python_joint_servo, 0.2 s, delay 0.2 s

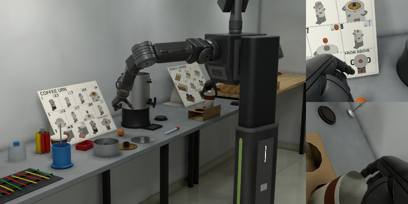R joints 68 69 -92 108 52 -34 13, 518 -290 139, 17 -17 -97, 78 62 2, 48, tips 13 -1 105, 13 82 105, 6 37 53, -9 36 47, -18 35 43. L joints 27 93 -60 111 63 -19 80, 441 402 152, 15 -54 -83, -85 -50 18, 61, tips 13 11 103, 13 -89 104, 5 -37 62, -8 -34 55, -18 -33 50. Torso joints 767. Base. Camera -1426 1597 641, 79 -58 -20, -60 -80 0
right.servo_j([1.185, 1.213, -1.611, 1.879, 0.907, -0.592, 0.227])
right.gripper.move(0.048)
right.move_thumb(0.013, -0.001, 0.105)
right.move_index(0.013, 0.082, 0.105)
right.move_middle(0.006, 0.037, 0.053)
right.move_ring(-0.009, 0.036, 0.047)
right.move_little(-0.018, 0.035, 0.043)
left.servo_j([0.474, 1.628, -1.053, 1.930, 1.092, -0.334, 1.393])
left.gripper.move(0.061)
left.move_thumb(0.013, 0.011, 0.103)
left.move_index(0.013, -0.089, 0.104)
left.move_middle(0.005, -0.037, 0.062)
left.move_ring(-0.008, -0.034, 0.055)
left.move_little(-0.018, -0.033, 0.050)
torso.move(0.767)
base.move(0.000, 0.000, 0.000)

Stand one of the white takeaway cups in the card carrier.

right.servo_j([1.076, 1.154, -1.613, 1.787, 0.782, -0.502, 0.296])
right.gripper.move(0.033)
right.move_thumb(0.013, 0.006, 0.106)
right.move_index(0.013, 0.075, 0.107)
right.move_middle(0.006, 0.038, 0.053)
right.move_ring(-0.009, 0.035, 0.047)
left.servo_j([0.474, 1.628, -1.053, 1.930, 1.093, -0.333, 1.392])
left.move_ring(-0.008, -0.034, 0.056)
left.move_little(-0.017, -0.033, 0.050)
